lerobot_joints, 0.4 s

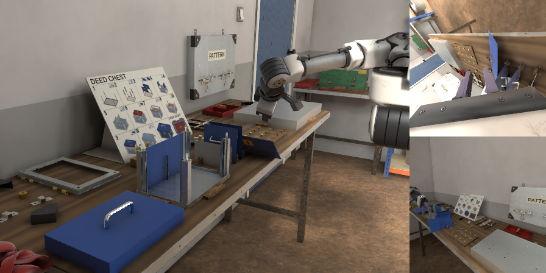R joints 91 109 -86 135 62 -98 40, 618 -276 174, 29 -69 -66, 5 70 -71, 26. Torso joints 577. Base. Camera 224 869 445, 45 -84 -28, -88 -48 2
{"j1.pos": 90.7, "j2.pos": 109.3, "j3.pos": -86.0, "j4.pos": 134.6, "j5.pos": 61.6, "j6.pos": -97.7, "j7.pos": 40.0, "grip.pos": 24, "t1.pos": 577.1, "forward.pos": 0.0, "left.pos": 0.0, "turn_left.pos": 0.0}

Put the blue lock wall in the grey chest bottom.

{"j1.pos": 86.2, "j2.pos": 106.3, "j3.pos": -93.1, "j4.pos": 134.2, "j5.pos": 56.3, "j6.pos": -98.1, "j7.pos": 44.7, "grip.pos": 24, "t1.pos": 577.5, "forward.pos": 0.0, "left.pos": 0.0, "turn_left.pos": 0.0}
